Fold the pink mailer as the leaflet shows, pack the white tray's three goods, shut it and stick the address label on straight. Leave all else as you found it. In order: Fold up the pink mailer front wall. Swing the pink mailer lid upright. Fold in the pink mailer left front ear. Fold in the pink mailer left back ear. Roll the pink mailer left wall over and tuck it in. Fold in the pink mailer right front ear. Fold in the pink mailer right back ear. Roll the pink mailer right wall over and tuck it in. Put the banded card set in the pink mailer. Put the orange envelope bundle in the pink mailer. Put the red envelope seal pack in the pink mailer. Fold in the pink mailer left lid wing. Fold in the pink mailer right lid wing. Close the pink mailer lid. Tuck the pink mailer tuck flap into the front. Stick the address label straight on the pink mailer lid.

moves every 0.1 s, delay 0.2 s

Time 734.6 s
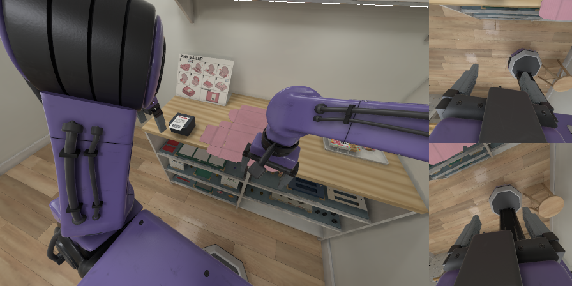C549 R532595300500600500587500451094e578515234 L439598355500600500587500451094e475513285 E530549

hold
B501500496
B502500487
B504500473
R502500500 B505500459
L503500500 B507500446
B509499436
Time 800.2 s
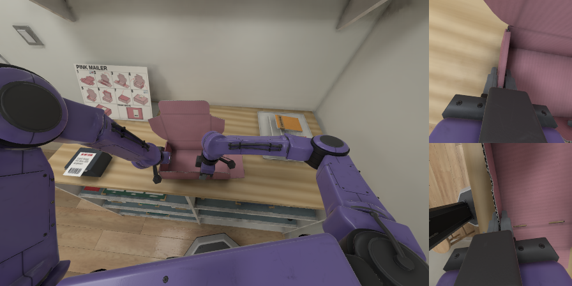C553 R485652318475596490500510600007e582594311 L441655343501587549600500497016e436530283 E492552

L502501498500502500493
L503501498500502499493
hold
hold
R499501502497502501518
hold
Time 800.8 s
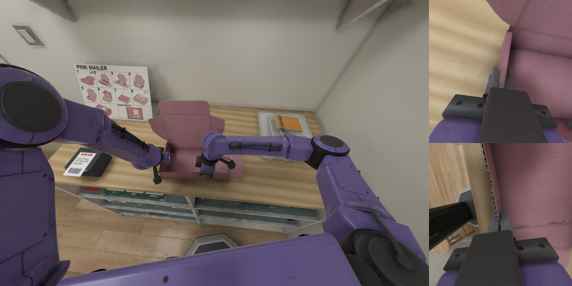C553 R485653318475596491500510600007e582594311 L441655343500587550600500499013e436530283 E492552

hold
R500500501499500500500
R500496501
R500478501500500501500
R501458502501501504504e508482501
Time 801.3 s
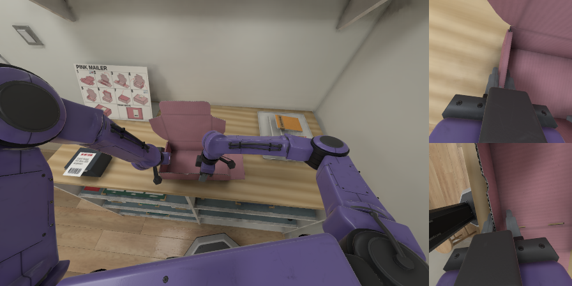C553 R485653318474596489501512599026e582594311 L441655343501587550600500498013e435530283 E492552

R509450506502501507500e523483495
R519456510502501510509e533489488
R532468517502502514500e547497477
R542477523502502516508e555502467 L500501500
R548482526503502518500e556505459
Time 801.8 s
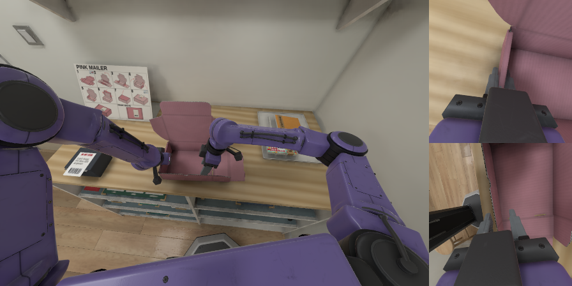C553 R489636321465593491502510599039e589588310 L442655343502587550600500496013e435530283 E492552

R548483526503502518509
R543485526503503518500
R537487526503503518500
R529489529503502519500
R523491533503502520500
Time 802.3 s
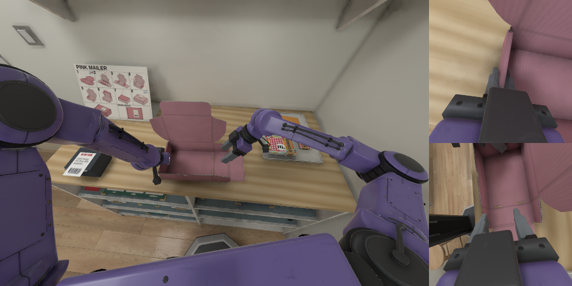C553 R509627333440580497503506600056e612589293 L441655343502587550600500496013e434530283 E492552

R516493537504503520500
R511495540504503520500
R507496539504503520500e496518499
R504496538504503520500e492521503
R498497532503503520500
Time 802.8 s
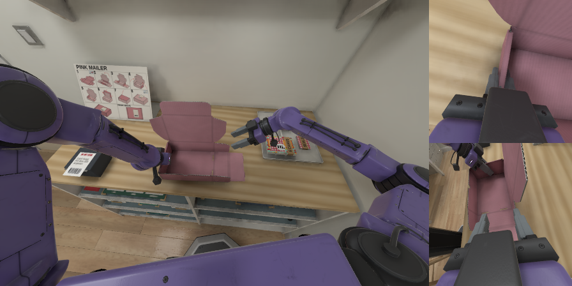C553 R518624348418558503506502600056e619590284 L441655343502587550600500496013e434530283 E492552

R489497526503502520500
R474498516503501519500
R462499508502501518500
R455500503502501518500
R453500501502501518500
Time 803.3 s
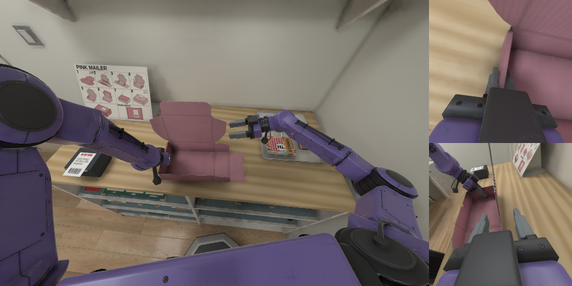C553 R513622361405530508508500600056e614600286 L441655343502587550600500496013e434530283 E492552

R453500500502500518500
R456499501501500517500
R469500500501500511500
hold
hold
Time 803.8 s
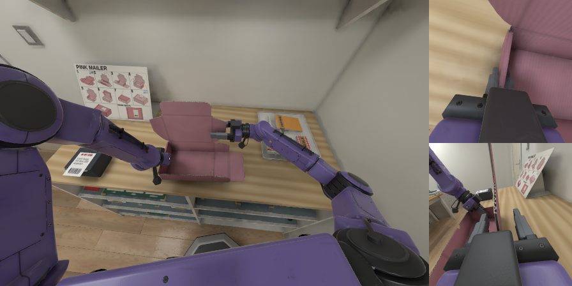C553 R493622361400502508508500600056e601614291 L441655343502587550600500496013e434530283 E492552

hold
hold
R499500500500500500472
hold
hold
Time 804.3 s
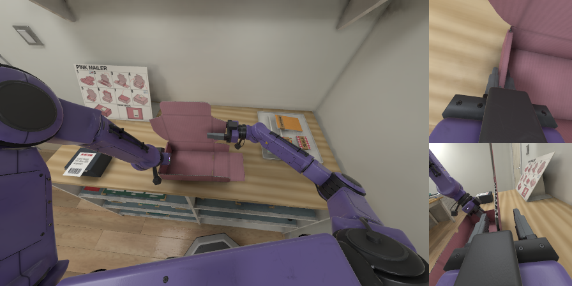C553 R491622361400500509509500600054e598616291 L441655343502586550600500497013e434530283 E492552

hold
R500500500500500500472
hold
hold
hold
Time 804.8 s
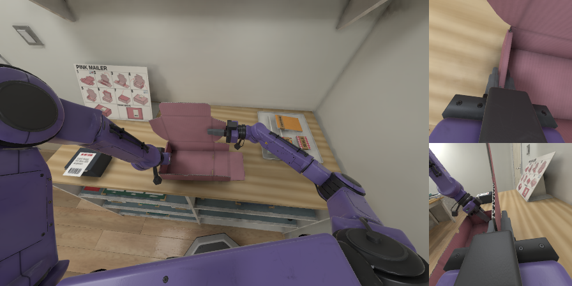C553 R491622361400500508508500600007e598616291 L441655343501586550600500498013e434530283 E492552

R501500500
R501501494508501500500e505500496
R501501485515500500500e509500492
R501502479520500499500e512500489
R500503478520500499500e511502488
R499502485514500499500
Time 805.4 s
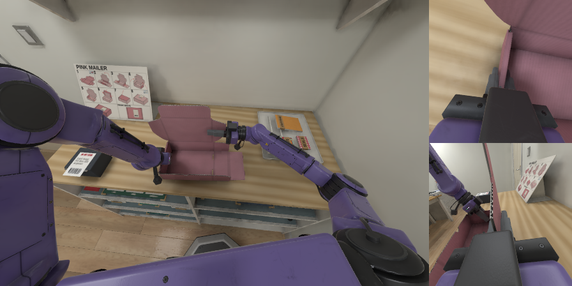C553 R491622359400500509509493599006e600616290 L441655343501586550600500497013e435530283 E492552

R500502493
hold
R500501500
R500501500501500500500
hold
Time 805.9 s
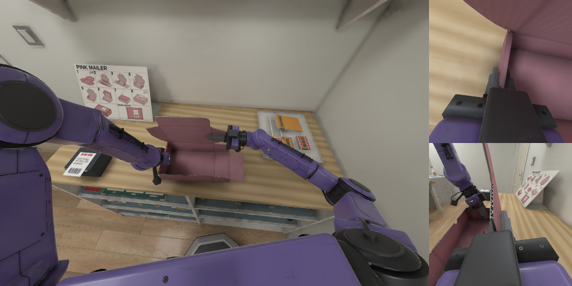C553 R491623353400499509509475596006e603616287 L441655343502586550600500496013e434530283 E492552

hold
hold
L500500500500500500500
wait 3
L500500501500500500509
hold
L500501501
L500503500502500500500
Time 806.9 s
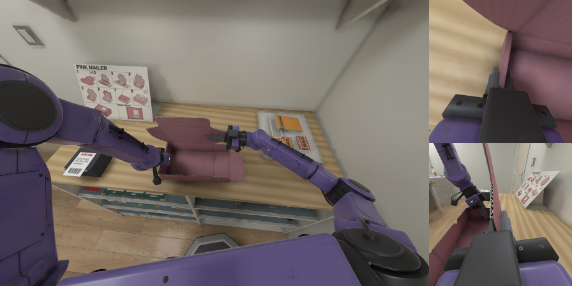C553 R491623353400498509509475596006e603617287 L441655343502586551600500496013e434530283 E492552

L500505500504500500500
L500507500506500500500
L500509499506500500500
hold
L500507499503500500510
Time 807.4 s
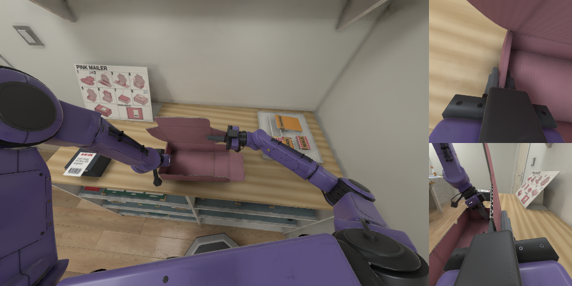C553 R491623353400498509509475596006e602617287 L441656343502584555600500496014e433531284 E492552

L500508500506500500500
L500509501509500500500
L500509500508500500500
L499509499504500500500
L499505497498500500491
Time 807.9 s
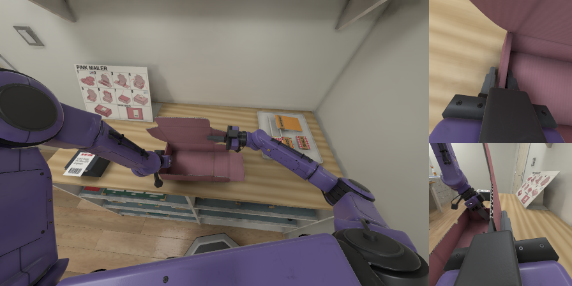C553 R491623353400498509509475596006e602617287 L441656344502580560600500497024e431533285 E492552

L499500497494500500500
L500498498495500500500
hold
hold
hold
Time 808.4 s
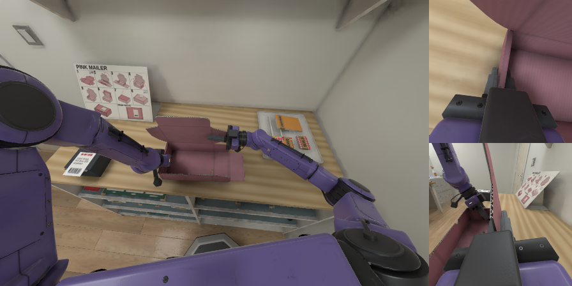C553 R491622353400498508509475596006e603617287 L441656343502584554600500497015e433531284 E492552

hold
L500500500500500500485
hold
hold
hold
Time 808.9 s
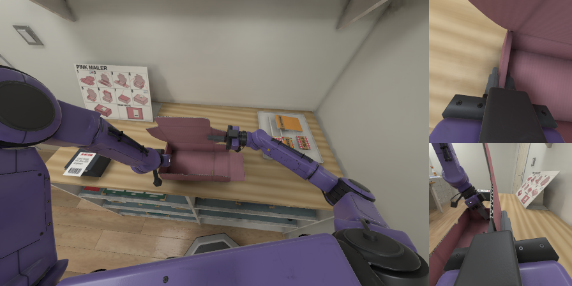C553 R491623353400498508509475596006e603617287 L441655343502584554600500497013e433531284 E492552

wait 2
R493501510501497499500 L494500503500497500500
R486501518501493499500 L489500505500493500500
R480502525500490499500 L484500507500490500500
R480501524500491499519 L485500507500491500500
R486501516501494499500 L489500505500494500500
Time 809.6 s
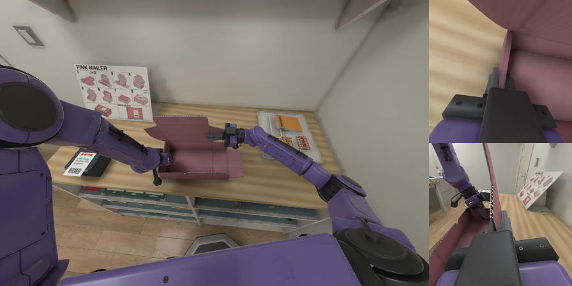C553 R488623357400498503503475597006e599617290 L439655344499584554600500503013e433531284 E492552

R493501508
hold
R503500500500501499500
R517499501500503493500
R533500503500504485500
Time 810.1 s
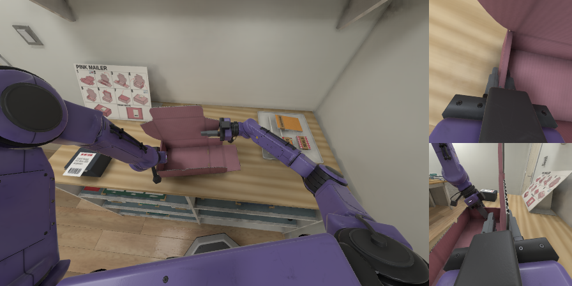C553 R483623362400499495496474596025e589616298 L436655345495584554600500509013e435531284 E492552

R544499505501506480500
R548499505501506478500e538466492
R548499505501506479500
R546500504500505479500
R536501502497506482500
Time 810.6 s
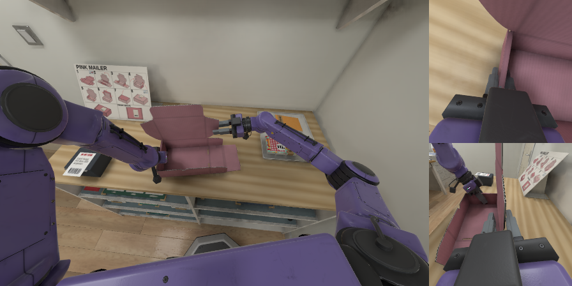C553 R499623363403524503497474597025e602606296 L436655345495584554600500509013e434531284 E492552

R525501498493507485500
R512501492487508490500
R505501488483509494497
R500501486481510496500
R498501485481511497500
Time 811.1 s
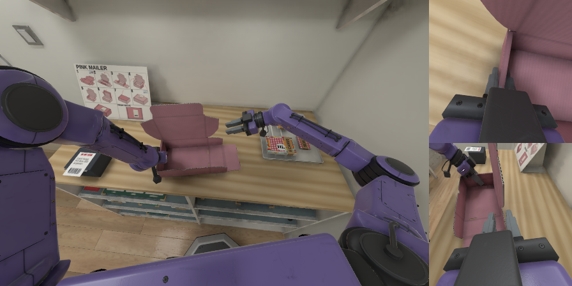C553 R512623363412547509502485599025e612593292 L436655345495584554600500510013e435531284 E492552

R497501485481511497500
R497502484481510497500
R497501485481510497500
R496501484481510497500e503494498
R496502483481511497500e502497498
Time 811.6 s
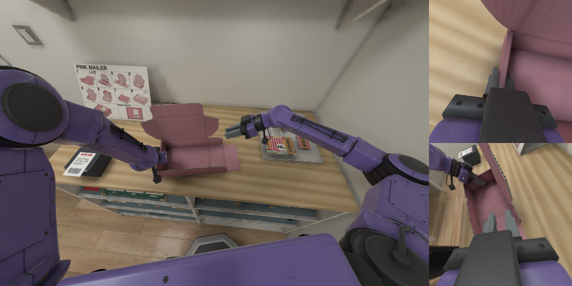C553 R512624356416554508519514597022e615588290 L436655345495584554600500510013e435531284 E492552

R496503481481511497497e503496497
R497503480481511497500
R497503480481510497500
R497504480481510497500
R497504480480510497497
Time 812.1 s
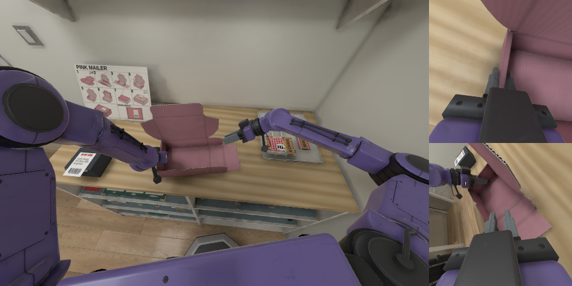C553 R510625348420560505536541584019e616586289 L436656345495584554600500510013e435532284 E492552

R497505480480511497500
R498506480481511497497
R498507480481510497500
R499507480481510497496
R499508477481510498500
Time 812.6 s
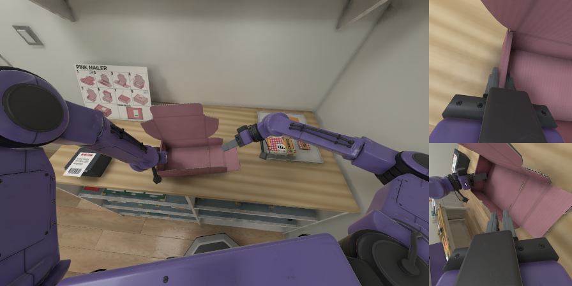C553 R509628338424565499552563558013e617582288 L436656345495584554600500510013e435532284 E492552

R499509475482510497500
R499507481488507498500
R500503491494503499500
hold
hold
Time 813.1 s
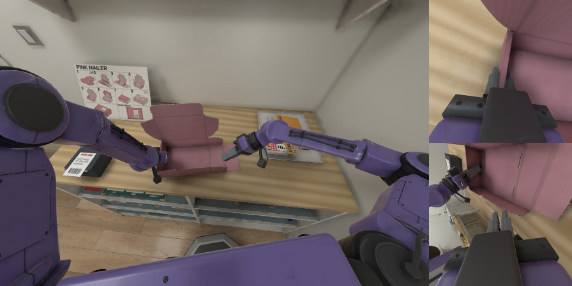C553 R508631329426566494561571535009e618581287 L436656345495584554600500510013e435532284 E492552

hold
R499504489493504499503e501503498
R499508478487508498497e503503495
R498513470482510497500
R498515470481510497495
